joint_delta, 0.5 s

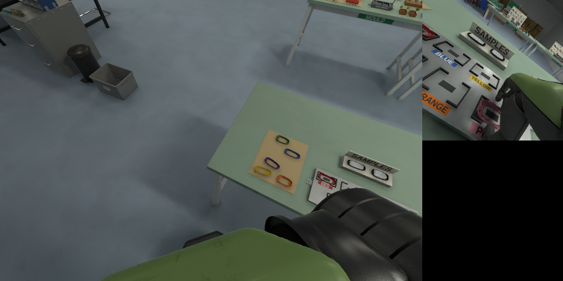R joints -39 51 27 28 85, 13 -708 11, -1 -1 -100, 69 -72 0, 30, tips 16 16 107, 16 78 107, 6 44 72, -10 40 64. Torso joints 825. Base. Camera 117 -21 784, 52 -16 -84, -29 -96 0

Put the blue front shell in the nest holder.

R454523545494542501t500501500i500499500m500500501r500500501 B500500500
